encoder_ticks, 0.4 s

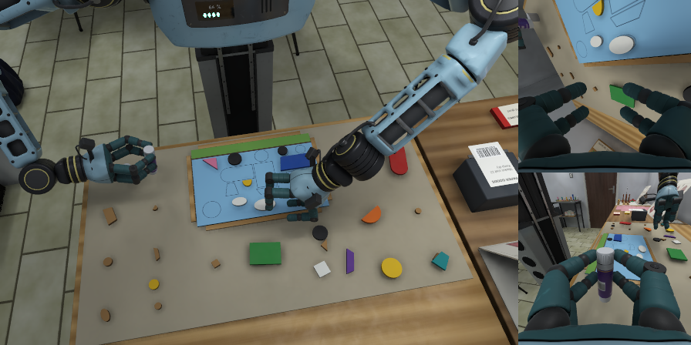R joints -17 80 -34 99 157 -74 -46, 236 -241 117, -17 97 -18, 99 17 0, 16, tips 19 -15 130, 19 17 131, -19 17 131, -19 -16 130. L joints 98 35 -135 107 -46 17 102, 404 23 96, -2 -65 -76, 26 73 -63, 42, tips 19 29 113, 19 -29 113, -19 -29 113, -19 29 113. Torso joints 747. Base. Camera 723 -53 805, -50 7 -86, 17 99 -2
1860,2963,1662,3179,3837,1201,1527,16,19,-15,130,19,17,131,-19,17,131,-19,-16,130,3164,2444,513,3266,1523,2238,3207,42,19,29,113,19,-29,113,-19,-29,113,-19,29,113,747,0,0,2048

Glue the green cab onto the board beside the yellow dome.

1859,2965,1663,3181,3838,1202,1526,1,19,8,118,19,-19,109,-19,-19,108,-19,19,109,3240,2231,489,3158,1372,2360,3099,41,19,29,112,19,-29,113,-19,-29,113,-19,29,112,746,0,0,2048
